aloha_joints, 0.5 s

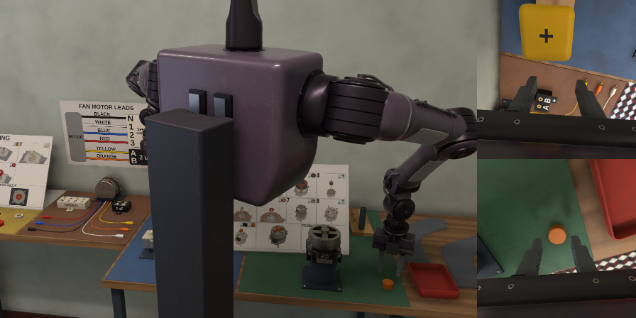R joints 75 27 -125 68 -46 1 -57, 501 -209 861, 0 0 -100, 24 -97 0, 40. L joints 79 61 -124 33 -58 32 19, 421 682 989, 0 0 -100, -80 -59 0, 54. Torso joints 922. Base. Camera -642 -502 1606, 75 56 -35, 60 -80 0
[1.381, 1.067, -2.164, 0.576, -1.011, 0.558, 0.338, 0.49, 1.310, 0.465, -2.179, 1.194, -0.805, 0.021, -0.995, 0.36, 0.922, 0.000, 0.000, 0.000]

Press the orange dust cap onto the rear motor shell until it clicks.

[1.381, 1.066, -2.164, 0.575, -1.011, 0.558, 0.338, 0.49, 1.269, 0.434, -2.185, 1.131, -0.788, 0.035, -1.009, 0.36, 0.922, 0.000, 0.000, 0.000]
